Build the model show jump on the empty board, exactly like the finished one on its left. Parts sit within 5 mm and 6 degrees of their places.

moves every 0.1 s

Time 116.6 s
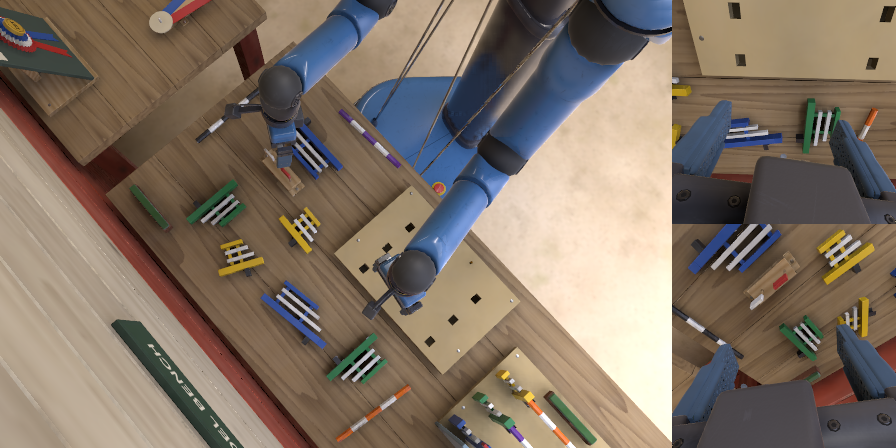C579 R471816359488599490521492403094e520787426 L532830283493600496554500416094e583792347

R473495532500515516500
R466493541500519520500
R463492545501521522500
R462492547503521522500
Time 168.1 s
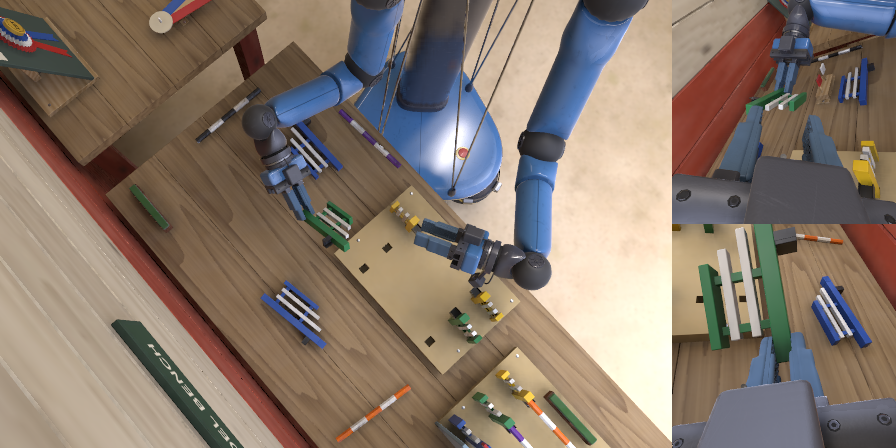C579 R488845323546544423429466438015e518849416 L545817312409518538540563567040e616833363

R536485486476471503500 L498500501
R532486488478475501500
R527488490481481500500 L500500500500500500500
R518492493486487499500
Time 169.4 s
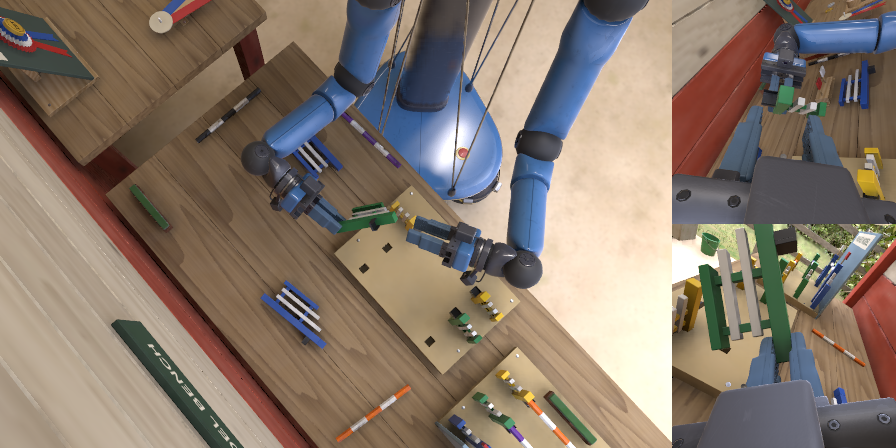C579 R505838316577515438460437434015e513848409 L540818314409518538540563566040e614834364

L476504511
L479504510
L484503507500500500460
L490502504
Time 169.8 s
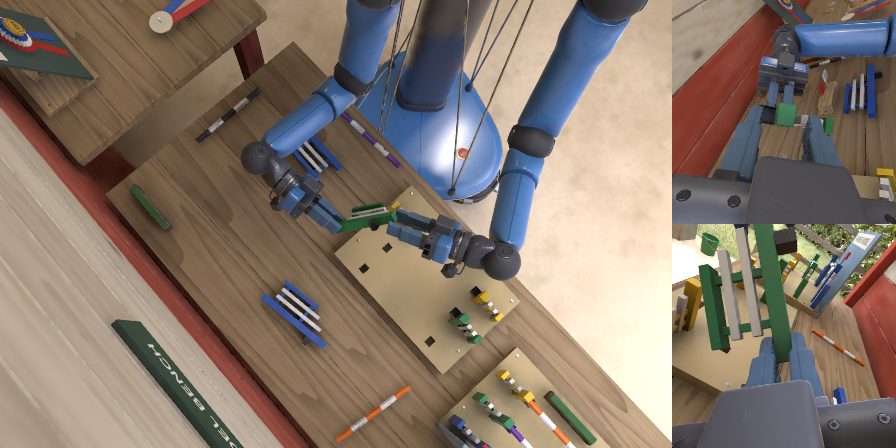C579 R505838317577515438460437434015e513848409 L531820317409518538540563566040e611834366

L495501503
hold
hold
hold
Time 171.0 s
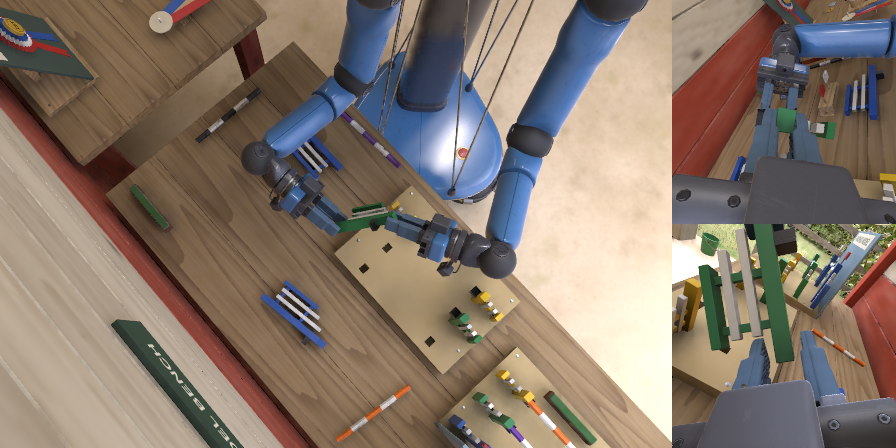C579 R505837316577515438460437434039e513848409 L530820318409518538540563566015e610834367

hold
R498500502
R496499504
R491498508
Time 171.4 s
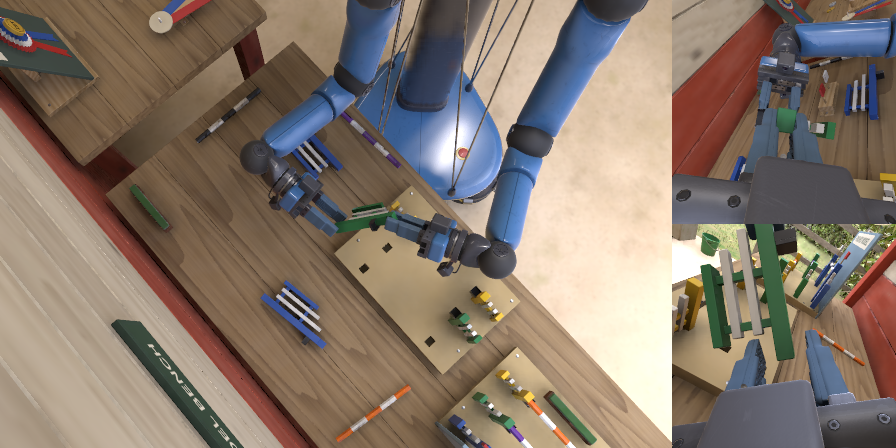C579 R504837317577515438460437434040e513848409 L530820318409518538540563566015e610834367

R484497513
R475497517503503500500
R465498519509508499500
R458501516518515496508 L500501500501499498500
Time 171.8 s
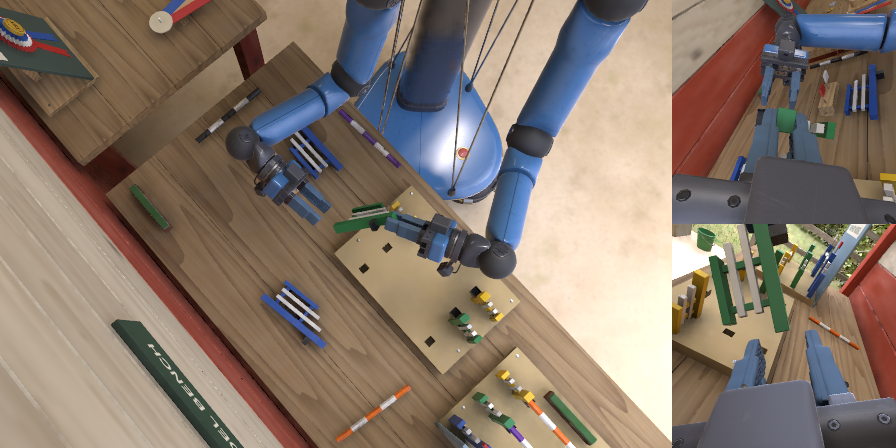C579 R493836324573519435455441433040e510848410 L530820318409518538540563566015e610834367

R456507508526521493500 L500502499502496494500
R457510503530525491500 L501505497504492487500
R458511501530527489500 L501506496506486480500
R459511500529529487500 L501507495509480476500
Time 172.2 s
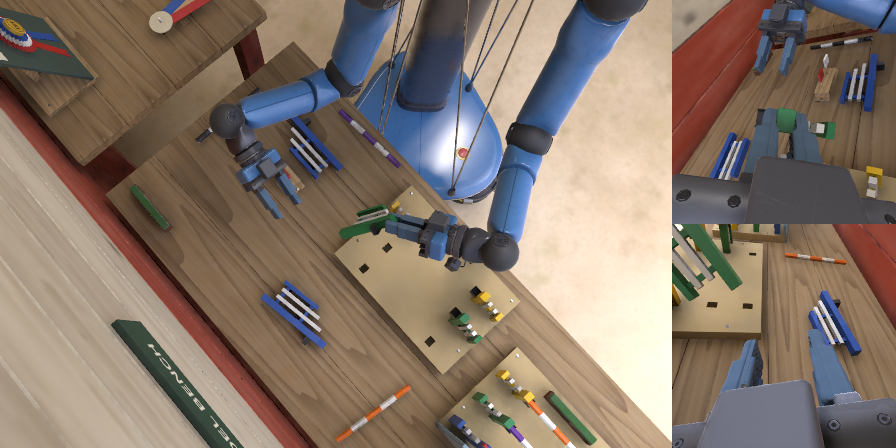C579 R474840326552541425426478437048e506848409 L530822317410533528542550575015e610835368

R460511500527530486500 L502507495511475475500
R460511501525532486500 L502507495511471478500
R461510501524534485500 L502507495512468481500
R462510501522535484500 L503507494513465484500
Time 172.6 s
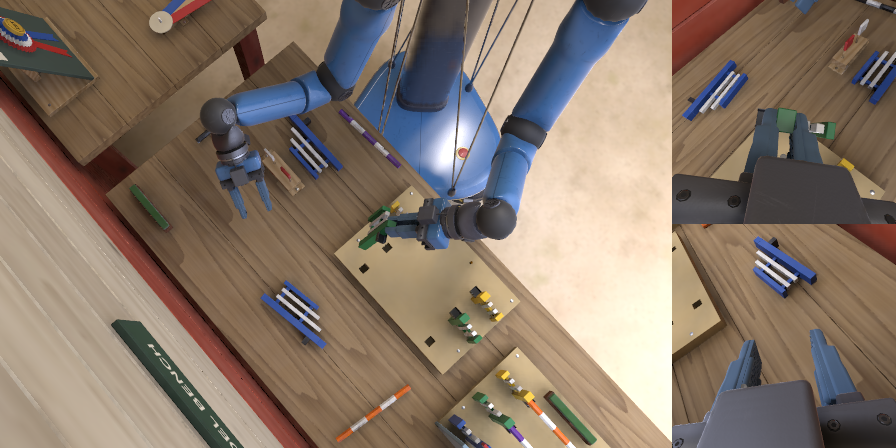C579 R456845326527563427404515478048e501846406 L531826314420560500517524596015e607837372

R462510501519536485500 L504507494513463487500
R461510502518538485500 L504509494512462490500
R462510502516539485500 L504510495512461492500
R462510502514539487500 L504512496511463494500
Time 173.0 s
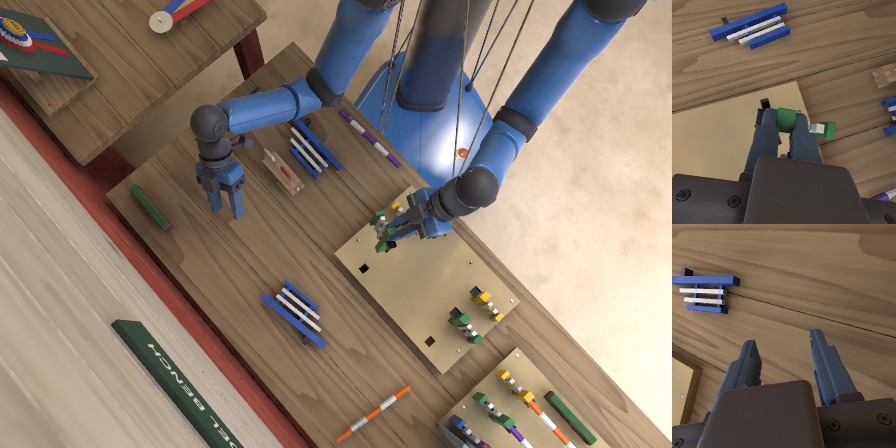C579 R439850327504578438415535539048e495844401 L532830312440575472464506593015e603838378

R463509502513540488500 L504516497509468495500
R463509502512542489500 L504517498507476496500
R463509503511542490500 L503514499505487497500
R464509503510542491500 L501508500
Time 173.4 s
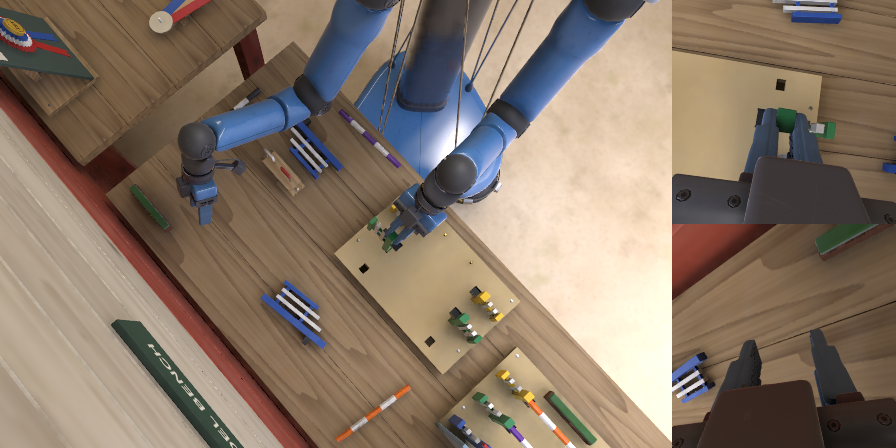C579 R423854327486590458461534586048e488840394 L534836311457582461433500575015e600838381

R464509504510543493500 L500503500
R465509504510543495500 L500501500500500500500
R465508504510542497500
R466507504511541499500
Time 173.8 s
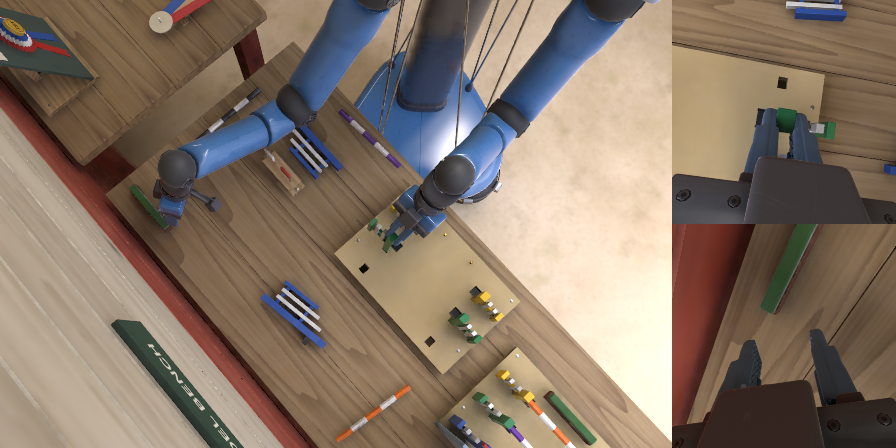C579 R407858329475596486525521595048e479832384 L534837311458582462433500574015e600839381

R467507505513539500500
R472506505513533500500
R479505504512525500500
R486503503509517500500
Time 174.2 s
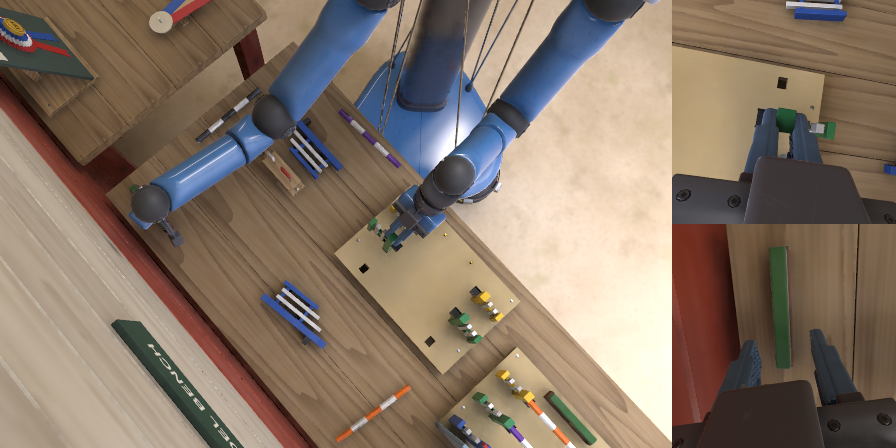C579 R394861330475595518568504573048e468817372 L534837311458582462433500574015e600839381

R492500502506510500500
R497500502503504500500
R499500501501501500500
hold
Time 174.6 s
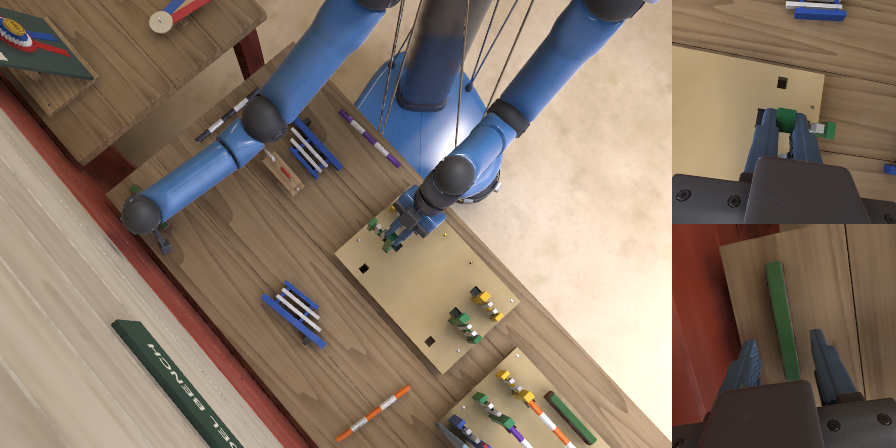C579 R392861331477594526575500566048e465811369 L534837311458582462433500574015e600839381

R500499500
hold
L500501500
L500504500
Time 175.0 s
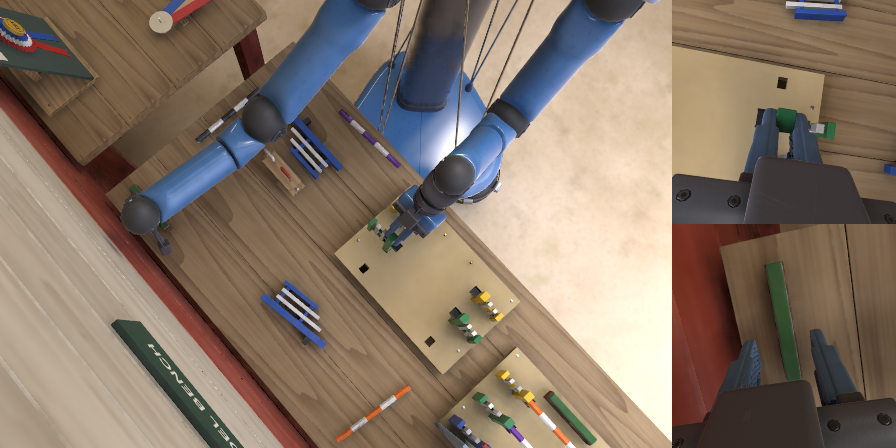C579 R392861331477594526575500567048e465811369 L534837311458582462433500574015e600839381

L501506500
L501506501
L500505500
L500504500
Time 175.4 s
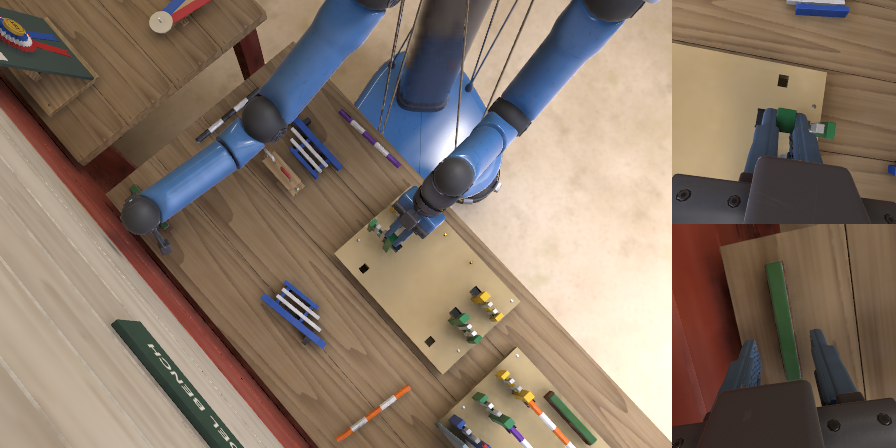C579 R392861331477594526575500567048e465811369 L534840311458582462433500574015e601839382

L500503500
hold
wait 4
L500499501
hold
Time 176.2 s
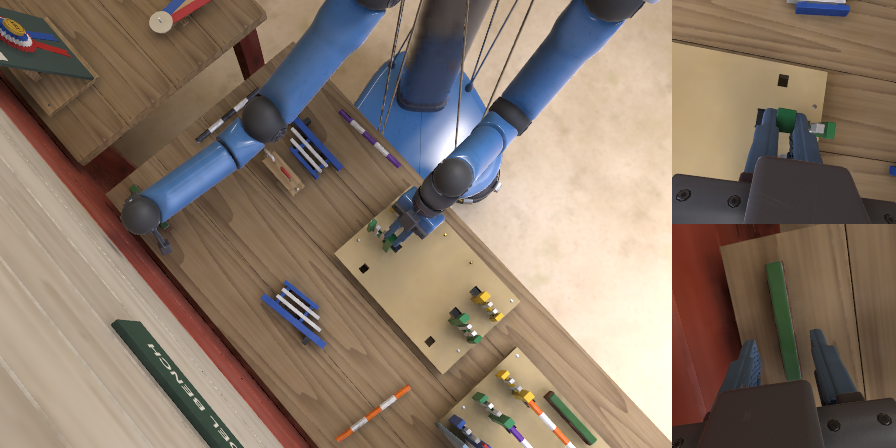C579 R392861331477594526575500567048e465811369 L534841311458582462433500574015e602840382

hold
L501499500
hold
L500500500
L500503500
L500506500
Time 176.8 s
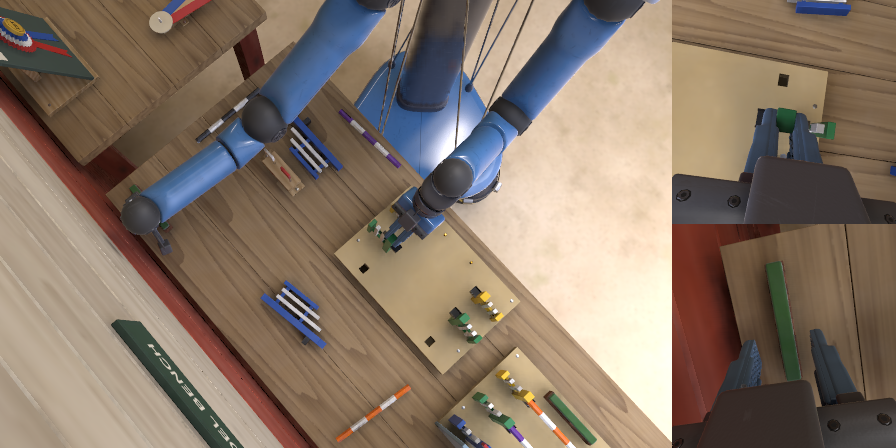C579 R392861331477594526575500567048e465811369 L534842311458582462433500574015e602840383

L500507500
L500506501500500500519
L500504501
L500502500
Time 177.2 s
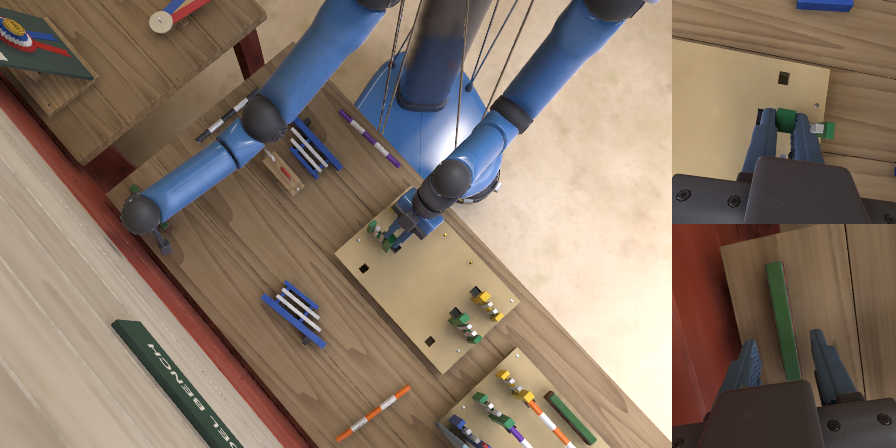C579 R392861331477594526575500567048e465811369 L534844311458582462433500574025e603840384

hold
hold
hold
hold
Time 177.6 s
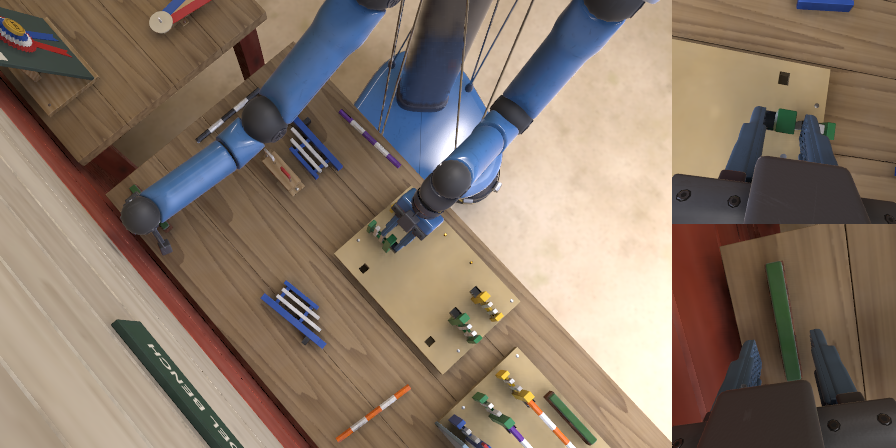C579 R392861331477594526575500567048e465811369 L534844311458582462433500574034e603840384

hold
R498509502 L501496501
R496519505 L503492502
R496525507 L504487504
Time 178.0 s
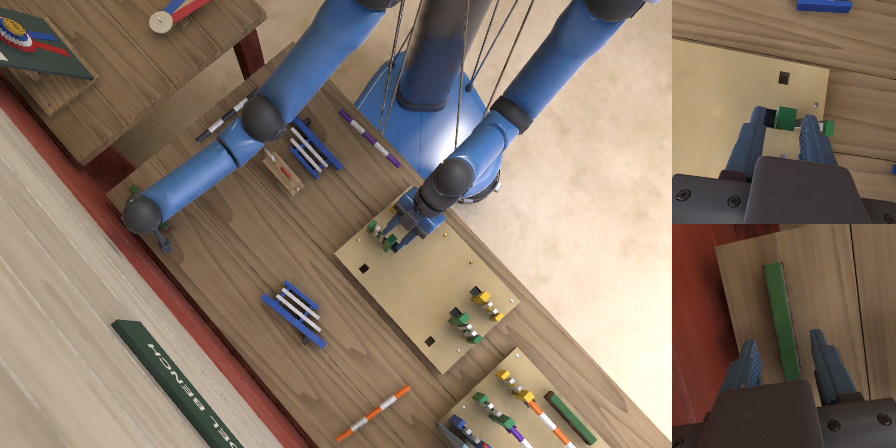C579 R391867332477594526575500566048e465812369 L535842312458582462433500574034e602840383

R495526506 L505482505
R495522505 L506479506
R496516505500500500460 L507479506
R498510503500500500460 L506484504
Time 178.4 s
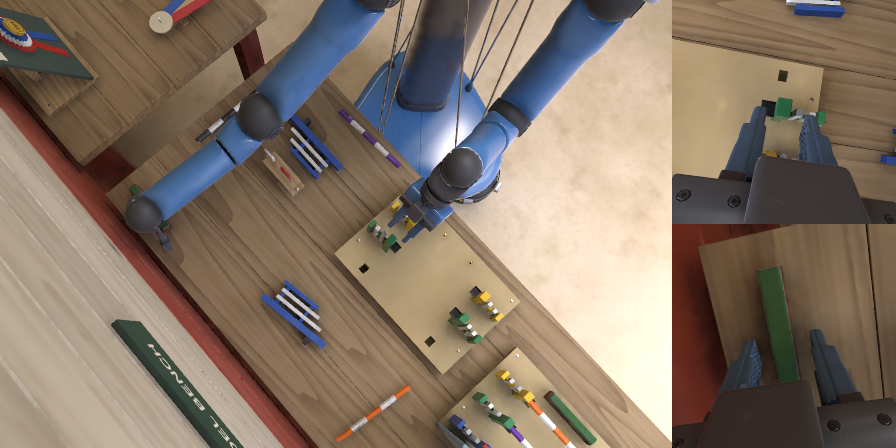C579 R389876335478594526575499566048e463811370 L537833314457582462433500574034e601839382

R499505501500500500460 L504489503
L502494501
R500499501499500501460
L500500500
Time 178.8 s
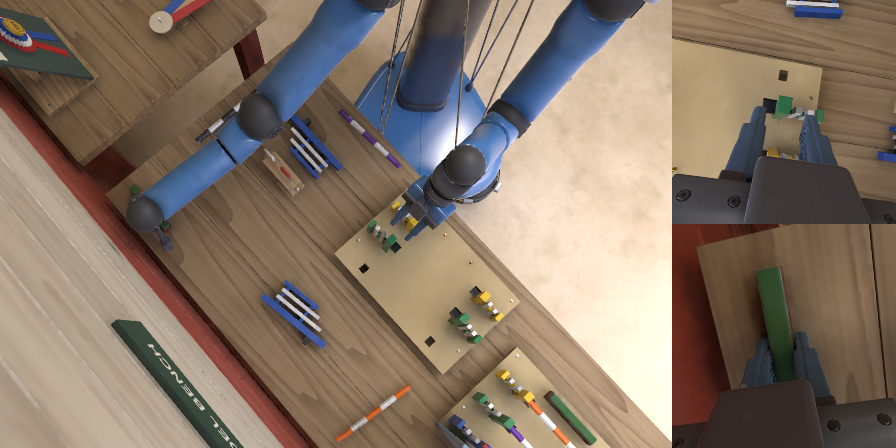C579 R389877335477594525575500566021e463811370 L538831314458582462433500574034e600839381

R500500500500500500500
hold
hold
hold
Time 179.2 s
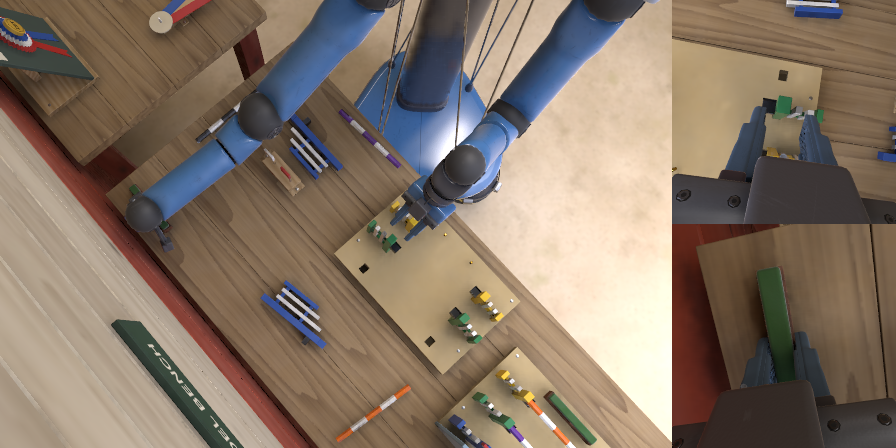C579 R389877335477594526575500566021e463811370 L538831314458582462433500574034e600839381

R501495501 L503494497499504501506
R501490500 L507487494497510503500
R501482499499500501500 L514476488493519506500
R502475497498499503500 L519467484488526508500
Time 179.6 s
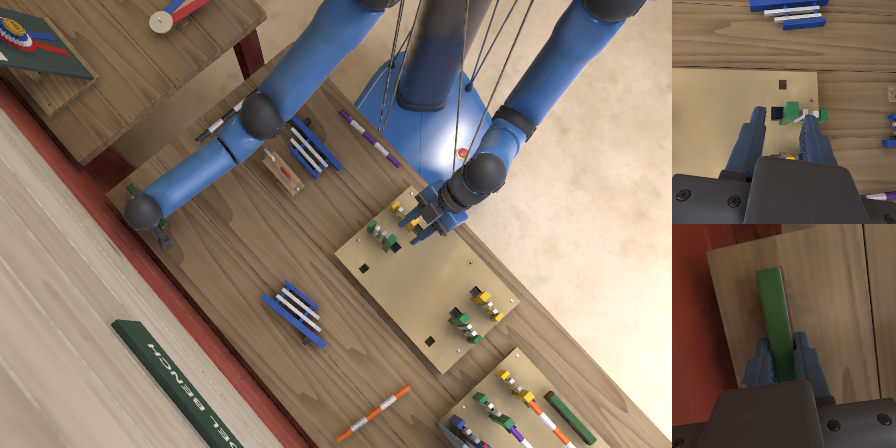C579 R389871335476594524575502567021e464812371 L542824311445576466450503587040e603838377

R510473489495497507500 L522462482485530509500
R519474481491495511500 L523461482484531509500
R529473473488493513500 L524461481482531510500
R536471468488492513500 L523461482481531512500
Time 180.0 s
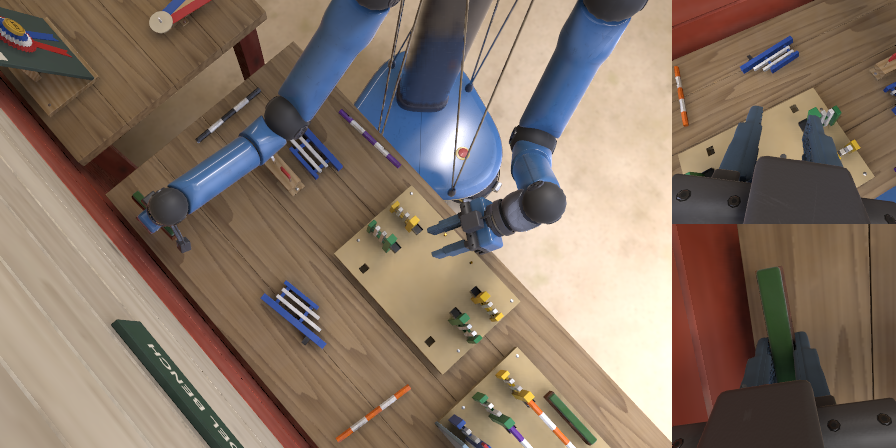C579 R399859325459591508566524571021e475825375 L552807303422559479492523597040e612834365

R542470465489490512500 L523460483481530513500
R545470465489489510500 L524460484481529515500
R547470466489489508500 L524460484481528518500
R549471466490489507500 L523460485482526520500
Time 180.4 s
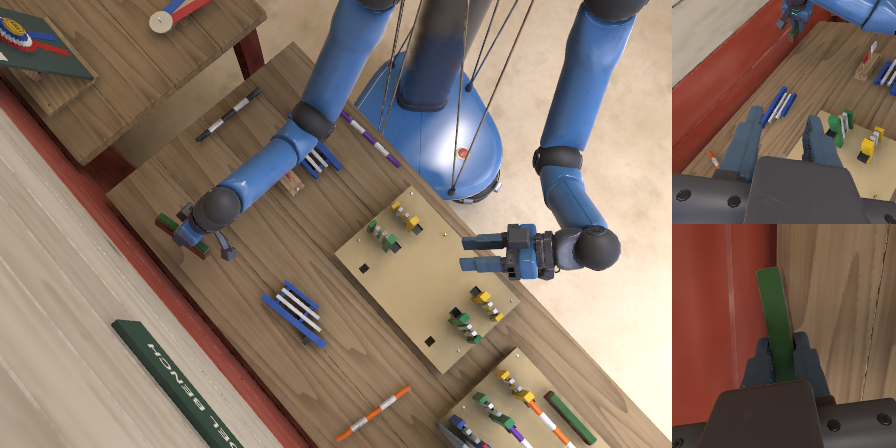C579 R419846310447584485550545575021e490833377 L563789295407536503523552582040e622825352

R551472467491487507500 L521464487485521520500
R552473469492486506500 L518469489488516519500
R553474471493484505500 L513477492491511515500
R555475472495482505500 L508486496494506509500
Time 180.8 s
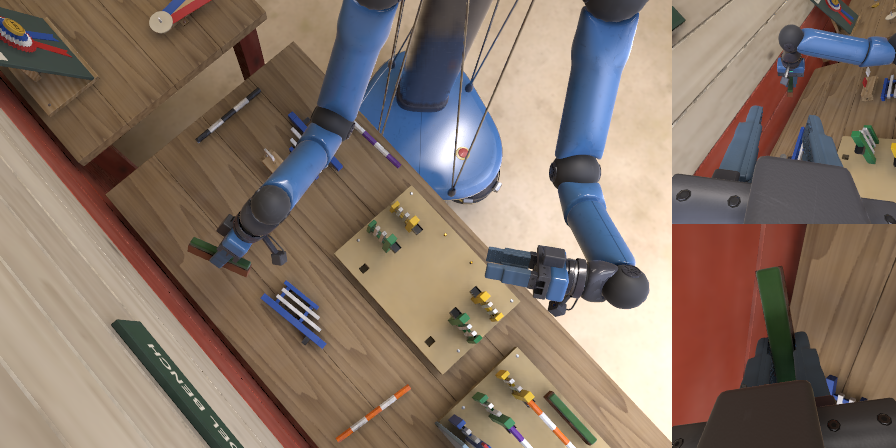C579 R442834297446576464528557578021e500837377 L570777291403514520524571566040e627817343

R557476474496481505500 L503494499498502504500
R559478476497479505500
R560480479499476506500 L500499500500500500500
R561482481500475506500
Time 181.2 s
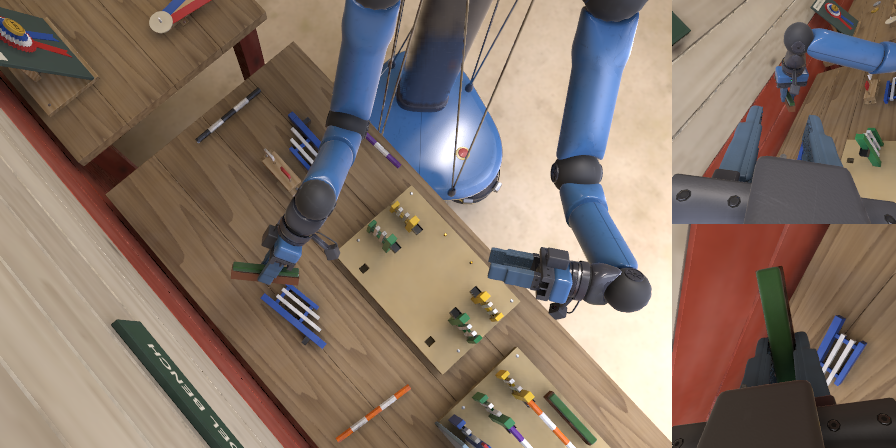C579 R469824288455570444496560580021e509838376 L571776290403512521523572565040e628816343

R563485484501473507500
R565488487502472509500
R566492491503470510500 L500500501
R565496495504469511500
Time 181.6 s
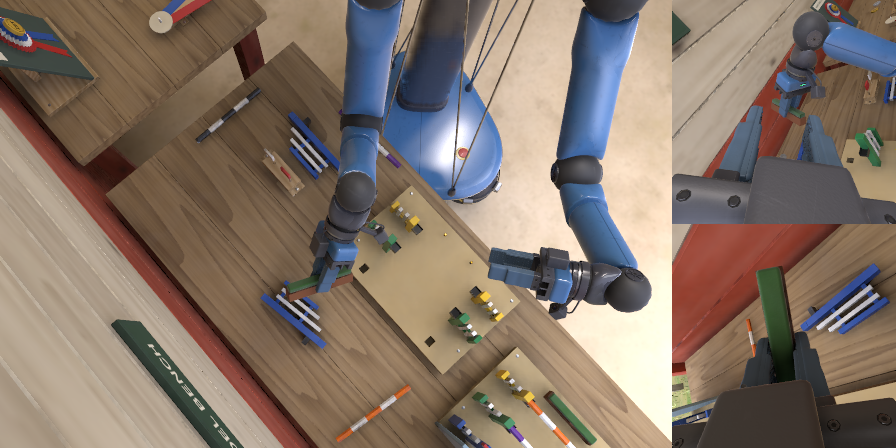C579 R498820283473567431454554570021e517839377 L571776290403512521523572565040e628816343

R565500499505468512500
R565505502506467513500
R564510506506466514500
R562515510506466514500
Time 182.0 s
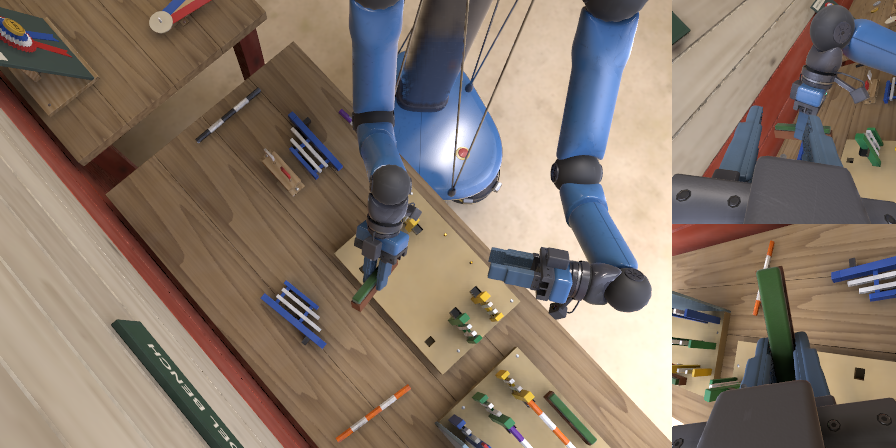C579 R526823285494569428416535541021e523841380 L571777290403512521523572565040e628816343

R559519514507466514500
R556523517507466514500
R552527519507466514500
R550532521508467513500
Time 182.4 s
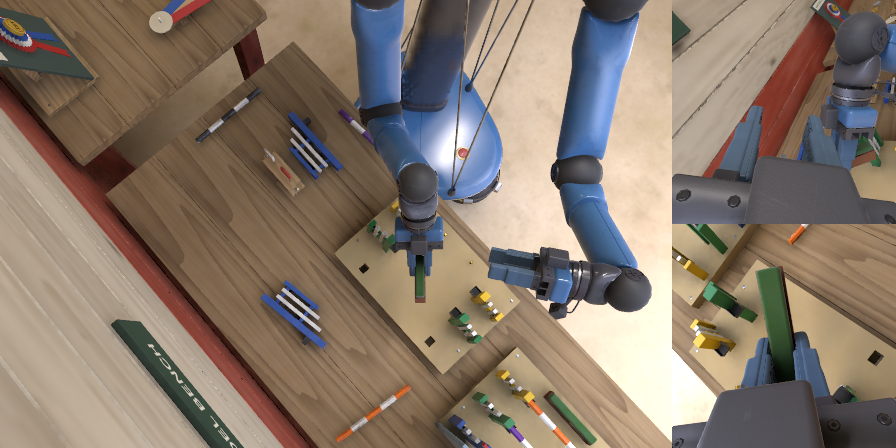C579 R550834293513577438401512495021e528843385 L571776291403512521523572565040e628816343

R547536522509468512500
R544537523509469512500
R539539524509471510500
R534539523509474509500
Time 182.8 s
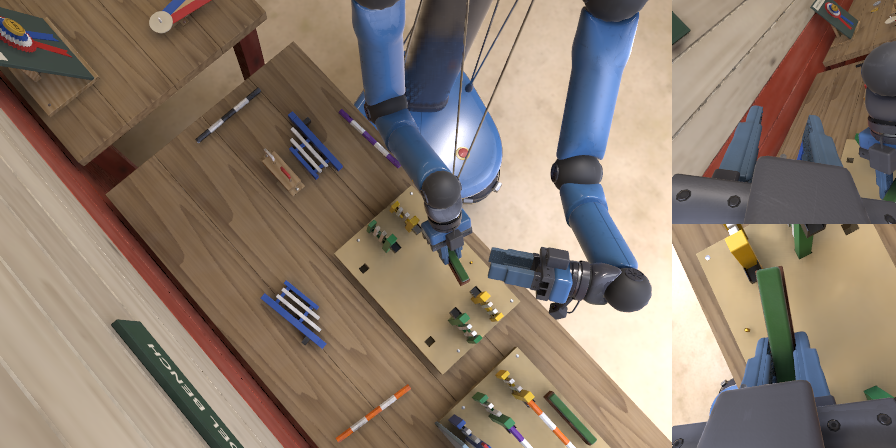C579 R569851304523588458413500452021e531844390 L571776291403512521523572565040e628816343

R527537520509478507500
R520533516509483506500
R511524510507490504500
R505514505504495502500
